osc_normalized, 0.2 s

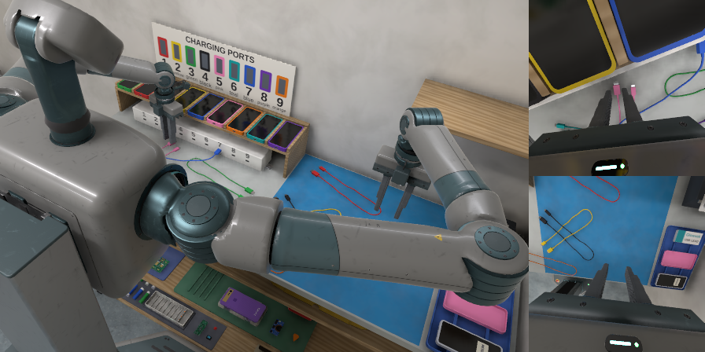R 502 -490 1098, 0 0 -100, -1 -100 0, 40. L 650 326 882, -1 0 -100, -23 -97 0, 25. Base. Camera -280 -501 1839, 66 31 -68, 47 -88 6

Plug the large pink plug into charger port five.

[0.000, 0.000, 0.000, 0.000, 0.000, 0.000, 0.38, 0.003, -0.002, -0.053, 0.000, 0.000, -0.008, 0.61, 0.000, 0.000, 0.000]
